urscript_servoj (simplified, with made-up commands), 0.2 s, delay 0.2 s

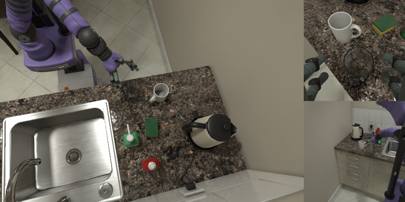R joints -93 24 -51 104 45 24 57, 435 480 289, 43 49 -76, 75 -66 0, 99, tips 19 -58 147, 18 58 147, -18 57 147, -18 -57 146. Torso joints 492. Camera 795 459 1060, -27 13 -95, 22 97 7
servoj([-1.6275, 0.4126, -0.8959, 1.8188, 0.7786, 0.4201, 0.9961])
rq_move(54)
set_thumb([0.019, -0.058, 0.147])
set_index([0.018, 0.058, 0.147])
set_middle([-0.018, 0.057, 0.147])
set_ring([-0.018, -0.057, 0.146])
set_torso([0.492])

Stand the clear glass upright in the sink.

servoj([-1.6054, 0.4130, -0.8908, 1.8203, 0.7848, 0.4179, 0.9867])
set_thumb([0.019, -0.058, 0.146])
set_middle([-0.018, 0.058, 0.147])
set_ring([-0.018, -0.058, 0.146])
